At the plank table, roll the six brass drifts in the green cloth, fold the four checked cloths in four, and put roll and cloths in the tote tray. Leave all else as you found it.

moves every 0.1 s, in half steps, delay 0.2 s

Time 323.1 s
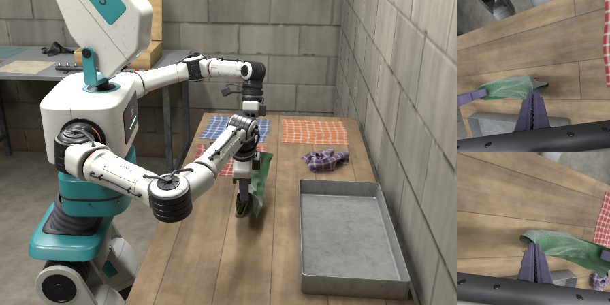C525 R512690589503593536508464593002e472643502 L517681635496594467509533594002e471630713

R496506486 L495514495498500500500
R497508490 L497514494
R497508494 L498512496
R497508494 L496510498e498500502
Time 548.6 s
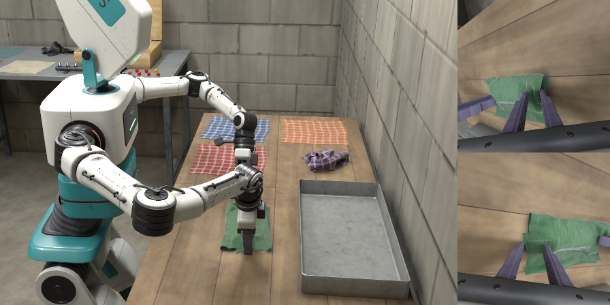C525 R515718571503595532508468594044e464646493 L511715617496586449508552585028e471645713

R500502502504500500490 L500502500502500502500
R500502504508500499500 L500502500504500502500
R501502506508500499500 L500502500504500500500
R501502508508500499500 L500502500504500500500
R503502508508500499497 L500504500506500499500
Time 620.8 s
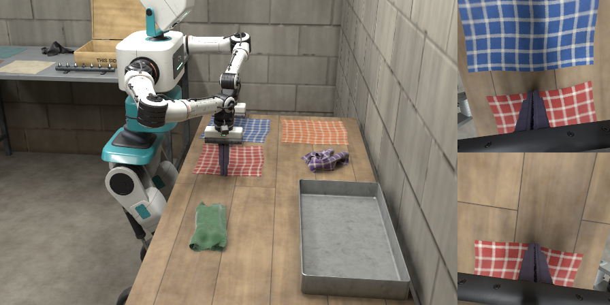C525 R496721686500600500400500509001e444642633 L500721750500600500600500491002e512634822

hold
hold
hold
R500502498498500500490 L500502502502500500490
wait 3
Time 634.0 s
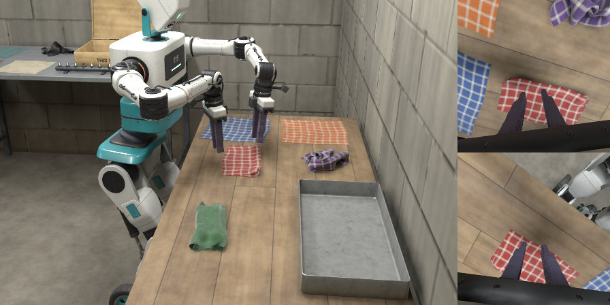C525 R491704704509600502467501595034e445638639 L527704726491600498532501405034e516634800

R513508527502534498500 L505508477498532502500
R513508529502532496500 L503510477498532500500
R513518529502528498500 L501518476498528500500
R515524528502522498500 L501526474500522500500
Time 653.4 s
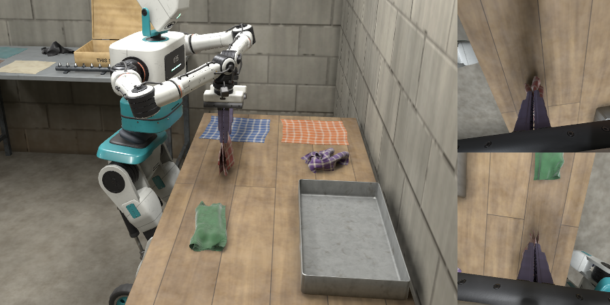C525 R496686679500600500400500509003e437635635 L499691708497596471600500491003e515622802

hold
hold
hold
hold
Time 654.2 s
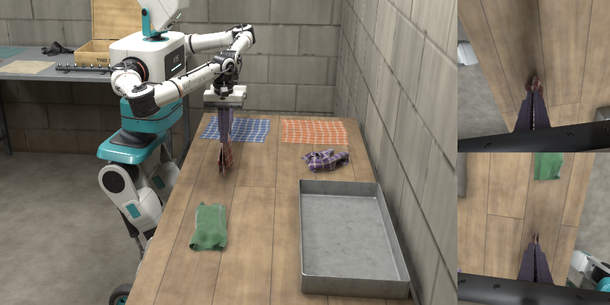C525 R496685679500600500400500509003e437635635 L499691708497596471600500491003e515622802

hold
hold
hold
hold
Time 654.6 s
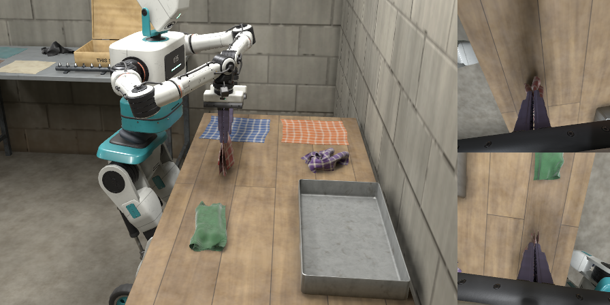C525 R496686679500600500400500510003e437635635 L499691708497596471600500491003e515622802

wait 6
R506508499498500504500 L506508499499500506500
R512518499497500508500 L512518499495500511500
R520528498497500510500 L520526500495500511500
R526532497499500510500 L524530499497500510500
R528534497499498510500e532504516 L526532499499500510500
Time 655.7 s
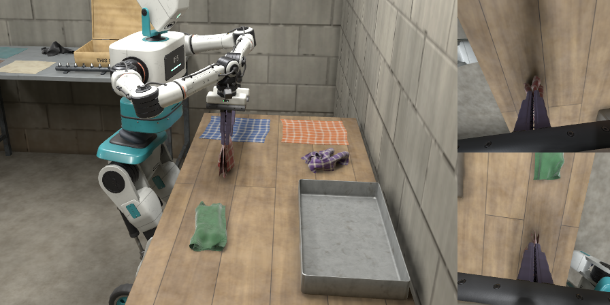C525 R498688679496600499401496510003e440635636 L501693708492595469599505490003e516625803

R530534497499498510500 L528532499501500510500
R532532496499500508500 L528530499501500510500
R534534496501500506500 L528530499501500508500
R534532496501500506500 L530528499501498508500
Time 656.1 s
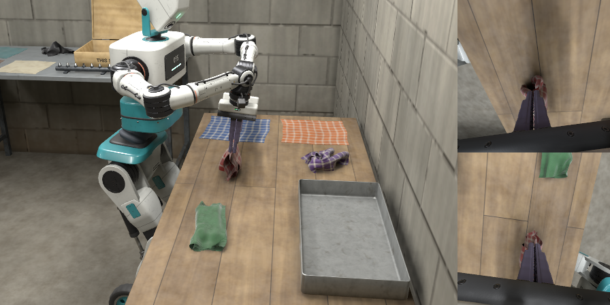C525 R504695678487599499401487509003e448637640 L506700708485594469599513490003e517632804

R534530494499500506500 L530526499501498508500
R534530496499500506500 L530524499501500506500
R534530496499500508500 L530524499501500506500
R536530494499500508500 L532524498501500508500
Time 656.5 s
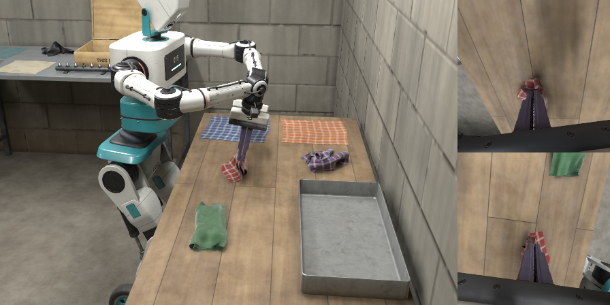C525 R512702678482598500402482509003e455640645 L513706707479593469598519491003e517638803

R538530494501500506500 L532524498501500508500
R538528496500500504500 L532522498501500506500
R538526496498500504500 L532522498501500506500
R538526496499500506500 L532520498501500506500
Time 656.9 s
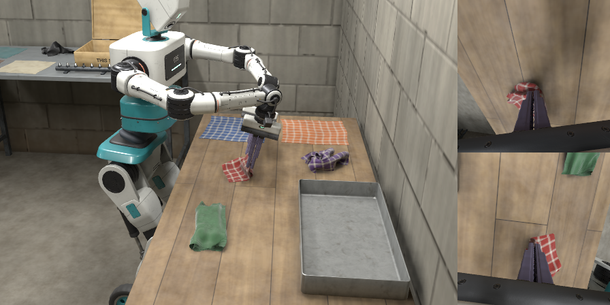C525 R520709677476597502403475509003e464643652 L519711706474592470596525491003e515643799

R540526493499500506500 L534520498501500506500
R538524494498498504500 L534516498501500506500
R536520494498498502500 L532514498
R532516494 L528512499
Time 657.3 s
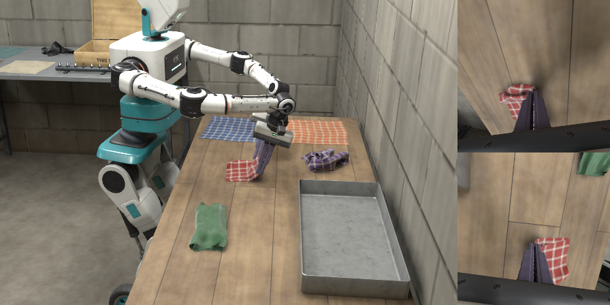C525 R528715676470595502405470509003e472645663 L526715706469590470595529491004e513647793

R526514495498500500500 L522508499502500502500
hold
L504502502
R502500498
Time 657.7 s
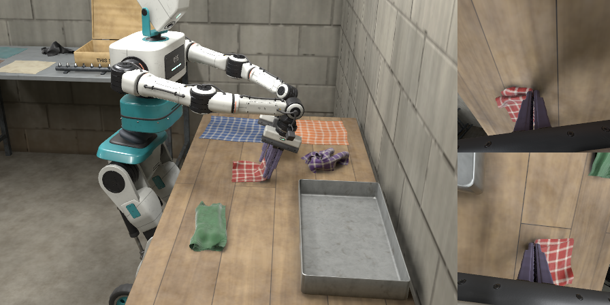C525 R534718676469595502405469509003e479646675 L531717705467590470594532491004e508648785

hold
hold
R505500495498500498515 L506500501500498496514
R507500495499500494500 L512500501499498494500
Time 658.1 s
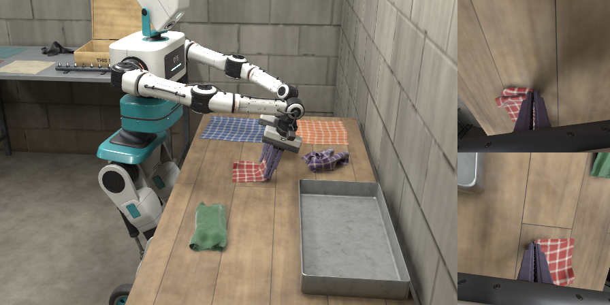C525 R534718676469595502405469509003e480646676 L532717705467590471594532491004e507648784

R510500497499500492500 L516500502499500492500
R512500499499500492500 L518498498499500492500
R516500502499500490500 L520498498499500490500
R516500500499500490500 L522498497499500490500
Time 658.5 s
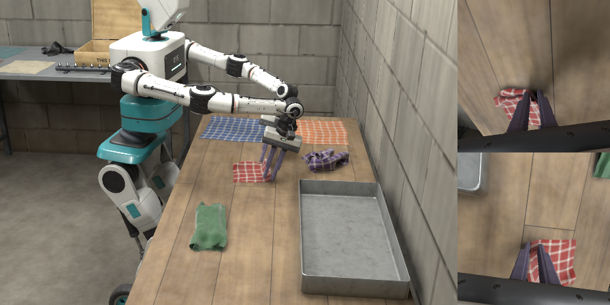C525 R536718675473596501404473509018e479646674 L534717705471591470596527491018e509648785

R514500498499500490500 L522500497499500490500
R514500498499500490500 L522500497499500488500
R516500498501500488500 L522500497499500488500
R514500500501500490500 L522502497501500490500e498490496
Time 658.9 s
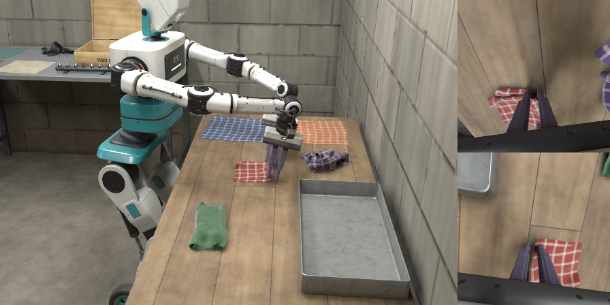C525 R539718675480598500402480509018e478646672 L539717705478593469598520491018e509647785

R514500498499500490500e494492487 L522502497501500490500e498490498
R514500500499500492500 L520500498499500492500e498494502
R508500499499500494500 L512500501
R502502500 L504500500500500498500
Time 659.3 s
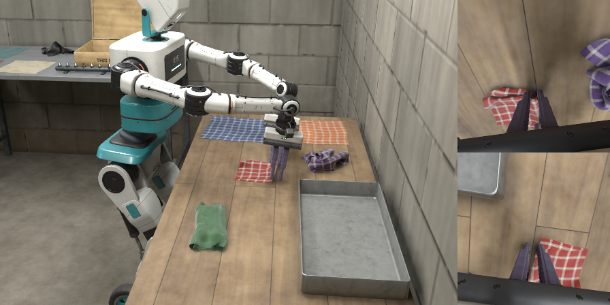C525 R542718675487599500401487509018e476645668 L543717704485594469599513491018e509646786

hold
hold
R500476502500500496517 L502476502500500496516
R500452504499500490500 L503452506499500490500
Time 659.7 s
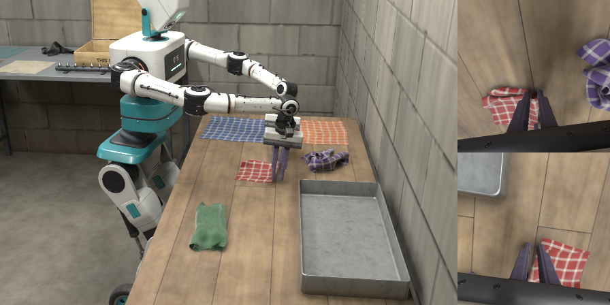C525 R543718675490599499401490509018e475645667 L544717704487594469599510490018e509645786

R494444519501500490500 L496446533501500490500
R486452538503500492500 L489454564505500491500
R482466550504500496500 L486468584507500495500e529460593
R478478555504500498500 L483478593508500499500e521466592
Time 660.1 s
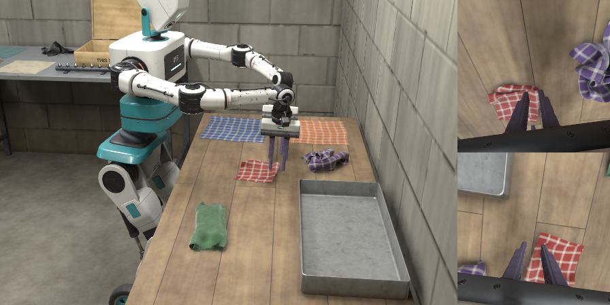C525 R542709678496600499400496509035e472641662 L544708709493595469599504491032e514640794

R478482555504500500500 L481484595508500501500e514476587
R478482555504500500500 L481484595510500499500e507480582
R478482557504500500500 L481486593510500499500e501476578
R478484555504500500500 L483484593508502501500e497480577
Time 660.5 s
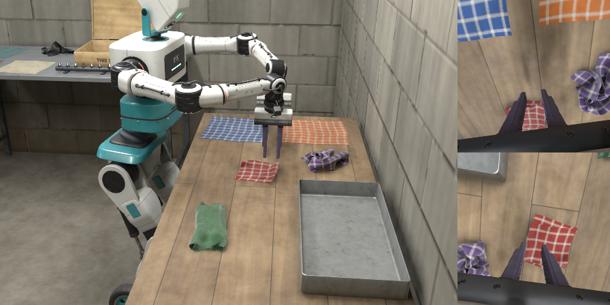C525 R538703690499600502400498509035e470640659 L541703729496597474600501491034e519632815

R478484555504500500500 L485484592508502501500e493482575
R478484555504500500500 L485484592510500499500e488482572
R478482557504500500500 L483484593510500499500e484480570
R476484557504500500500 L481486593510500499500
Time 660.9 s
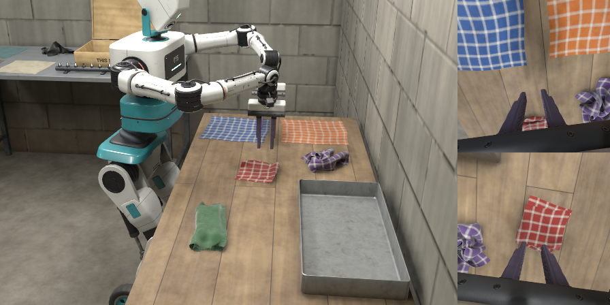C525 R533700700499600504400499509035e470639659 L537700747497598479600501491034e518628833

R475488561504500500500 L479490593508502499500
R469494566504502500500e509496511 L475496594508502501500
R466500572e512496517 L470500590508502501500
R462504575502502500500e515500522 L468506588508502501500
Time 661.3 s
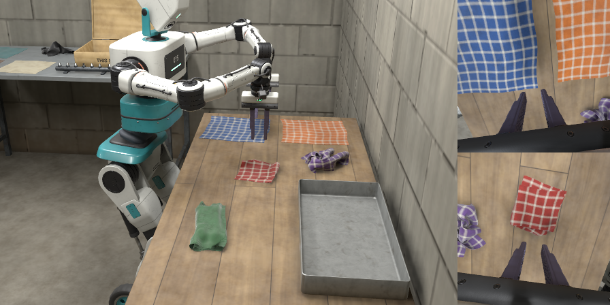C525 R527697715500600507400500510035e471638661 L533697770499599486600499490034e514625850

R461508577 L468508590506502501500
R461508577502502500500 L468508590506502499500
R461508577 L468508588508502499500
R460506575500502500500 L468508586508502501500
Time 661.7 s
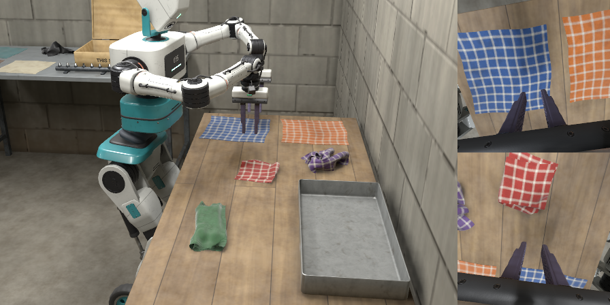C525 R519698732501600508401500511035e474638665 L526698790499600490599500489034e506626866

R462508575 L468508588506502501500
R463508577502502502500 L468508588506502501500
R461508577 L468506588508502499500
R460510573502502500500e520496550 L468510586508502499500
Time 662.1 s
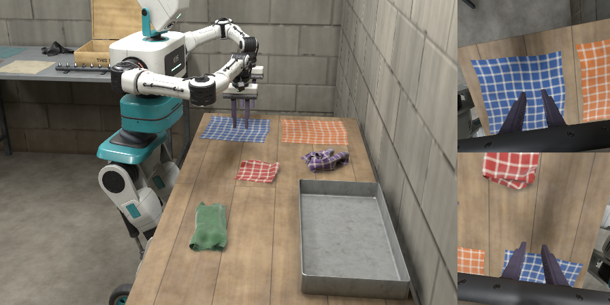C525 R511699749501600508401501512035e479639674 L519699809500600495599500488034e493630881

R465528564e515506545 L469528576506502501500e430520542
R472546552502502500500 L473546560504502502500
R481552530 L482552532
R491548511 L489548513
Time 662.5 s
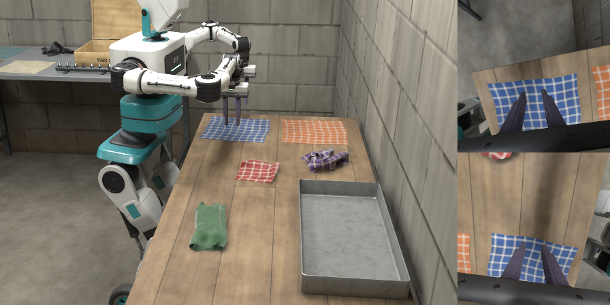C525 R502704764502600508401500514035e484640685 L512704827500600499599500486034e477635893

R498528502 L496528502502500500500
hold
R500500498
hold
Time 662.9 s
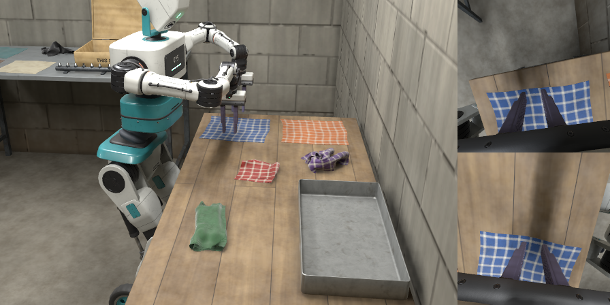C525 R501712767501600509401500515035e484645688 L510712830500600500599500485034e472637895

R500502500498500500500 L502502500
R502516498496502500500 L504516500500502500500
R504530496494504501500 L506530497500504500500
R505534495492504501500 L506534497
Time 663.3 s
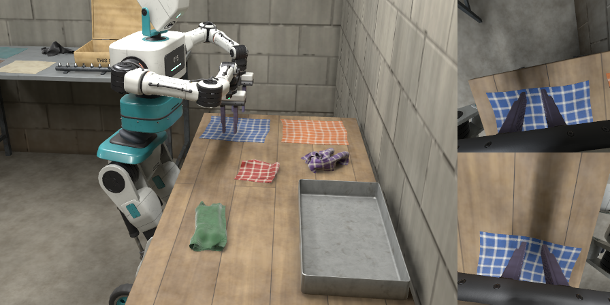C525 R501713767501600508401500515035e484645688 L510713830500600500599500485034e473637895

R504528496492502501500 L506530497500502500500
R502522498494502501500 L504522500500502500500
R502516498 L502516500500502500500
hold
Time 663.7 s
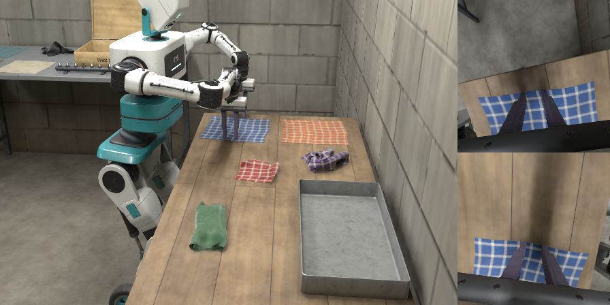C525 R501719766501600503401500517035e484648691 L511720830500600500599500483034e475638894

R500504498
hold
hold
R500504498498502500497 L500504500500500500497
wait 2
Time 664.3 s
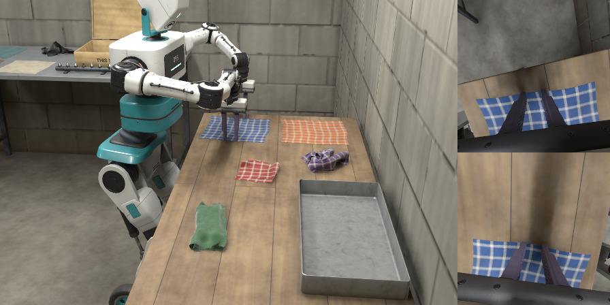C525 R501721766501600502402500517035e484648691 L511721830500600500598500483034e475638894

R502504500500500500497 L500504500500500500508
hold
R502504500500500500497
L500504500498500500497
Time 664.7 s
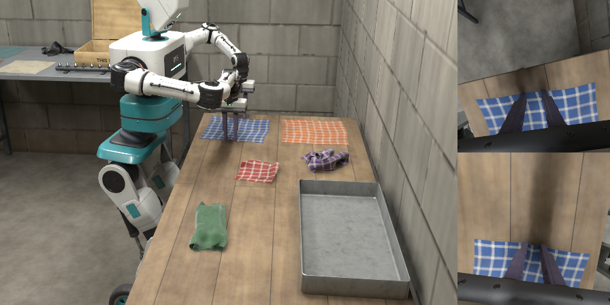C525 R501721766501600502402500518029e485648692 L511721830500600500598500482032e475638894

R500504498500500500497
hold
R500504500500498500497 L500504500500500500497
hold
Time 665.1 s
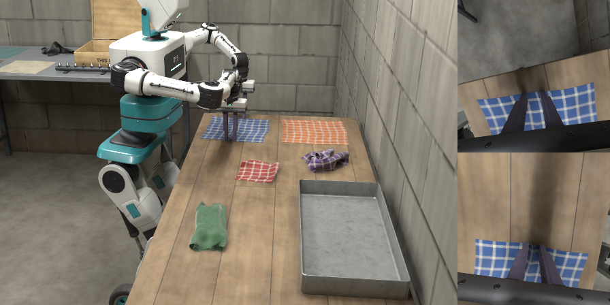C525 R501721766501600502402500518023e484648691 L511721830500600500598500482029e475638894

R500504498500500500497 L500504500500500500497
hold
R500504500498500500497 L500504500500500500497
hold
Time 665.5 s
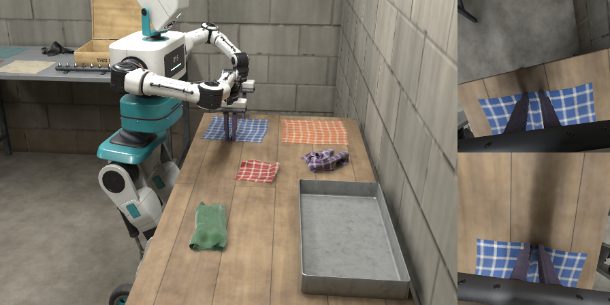C525 R501721766501600502402500518017e484648691 L511721830500600500598500482024e475638894

R500504498500500500497 L500504500500500500497
hold
R502504500500500502497 L500504500500500502497
hold
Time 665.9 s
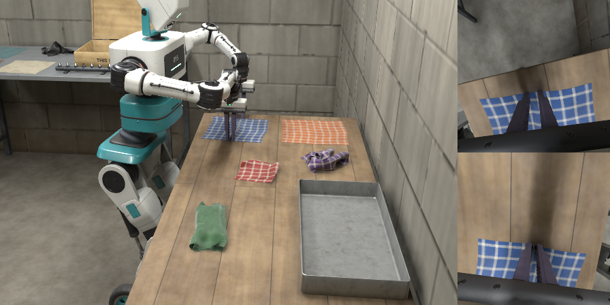C525 R501721766501600502402500518012e485648691 L511721829500600500598500482019e475638894

R500504498500500500497 L498504500500500500497
R500504498
L498504502500500500497
hold
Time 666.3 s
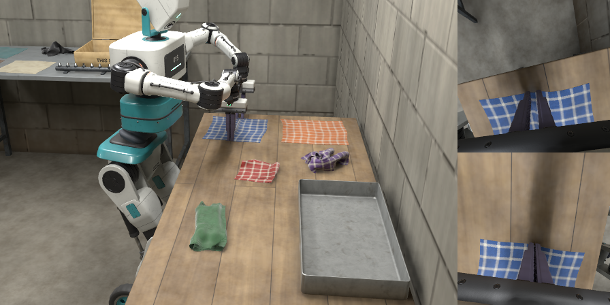C525 R502721766500600502402500518003e484649691 L511721829500600500598500482014e475638894

L500504502502500502497
hold
L500504502500500500500
hold
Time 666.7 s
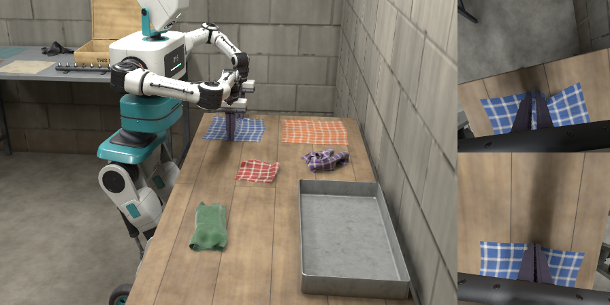C525 R502721766501600502402500518003e484649691 L511720829500600500598500482009e475638894

hold
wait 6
R500502498 L498502502502498500495
L498502502502498500495
hold
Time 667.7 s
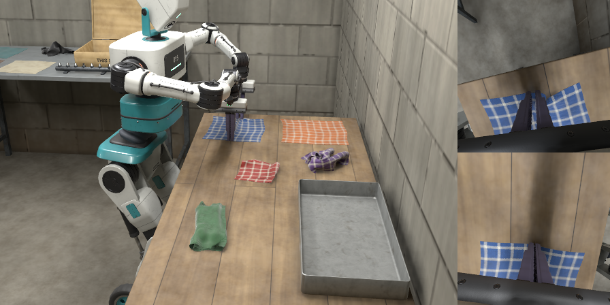C525 R502721766501600502402500518003e484649691 L511720829500600499598500482009e475638894

hold
L500502500
hold
hold
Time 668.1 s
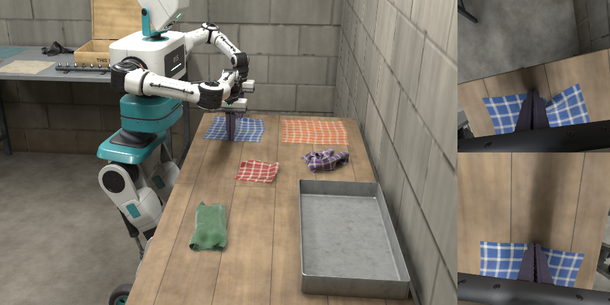C525 R502721766500600502402500518003e484649691 L511720829500600500598500482002e475638894

hold
R500488500498500500500 L500488502
R500470500498498500500 L500470500500498500500
R500452498498496500500 L498454500500496500500
R498442496498496500500 L498444498500496502500
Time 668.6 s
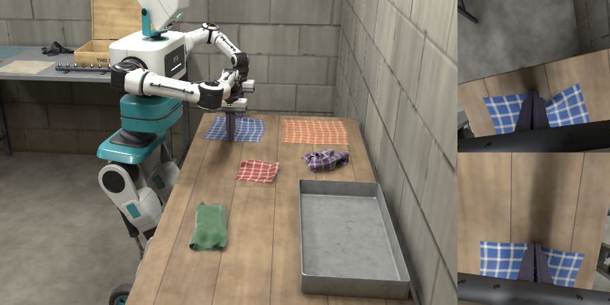C525 R502720766500600502402500518003e485648691 L511720829500600500598500482002e475638894

R497438494498496500500e502462498 L498436496
R497438492e501458494 L493436495500498500500
R497436490498498500500 L491438491500496500500
R494438487498498500500 L488440487
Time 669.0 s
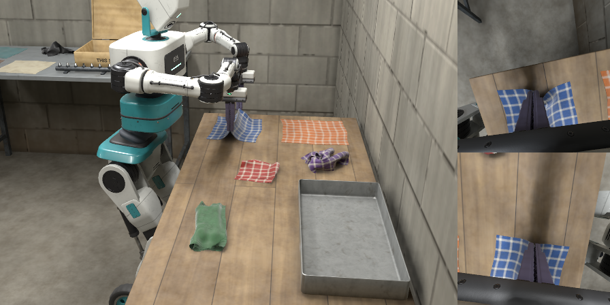C525 R501708765500600501401500515003e485641691 L511707829500600500599500485002e474636894

R492442479500498500500 L488442479
R486450467500498502500 L482448470500498500500
R483460458500496502500 L477460458500496500500e532470480
R480472450 L472472453
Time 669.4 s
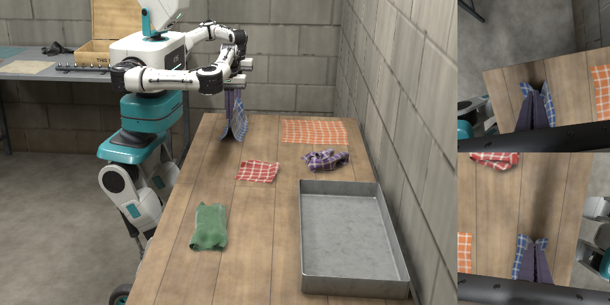C525 R500695763501600500401500514003e485634689 L509695827500600500599500486002e476634893

R477480444500498500500 L472480447500498502500
R477486442498498500500 L471486443500498502500
R477488442498496500500 L471488443500496500500
R477490442 L473490443
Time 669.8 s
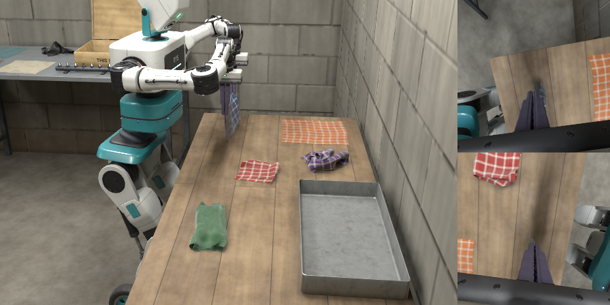C525 R496687752500600501401500511003e481631678 L503687816500600500599500489002e484628888

R479492440 L475494440e546466448
R481496440 L479498440e544466447
R484500446 L484500446
R489502453 L489502453
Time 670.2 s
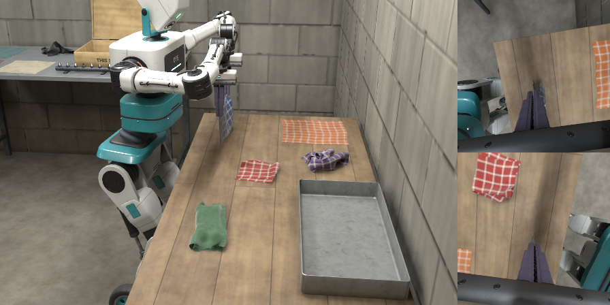C525 R491684739501600501400501510003e475631666 L497684803501600500600499490002e495620878

R492502463 L492504463
R495502472 L495502470
R496502484 L498502484
L500502496
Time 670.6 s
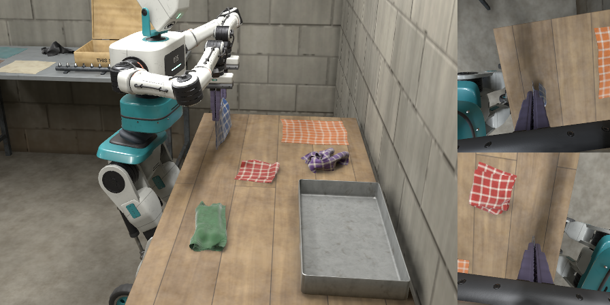C525 R488685728500600501400500510003e468633657 L494684793500600500600500490002e502616867

hold
L500500500
hold
hold
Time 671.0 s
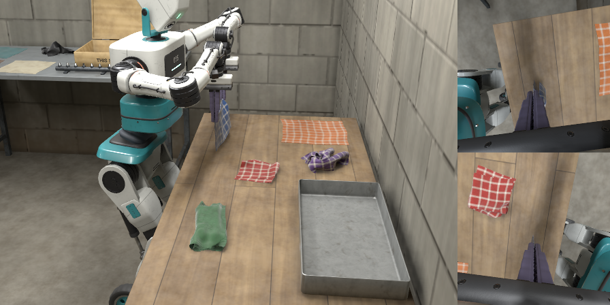C525 R487685726500600500400500510003e467633655 L493685791500600500600500491002e503615865

hold
hold
hold
hold
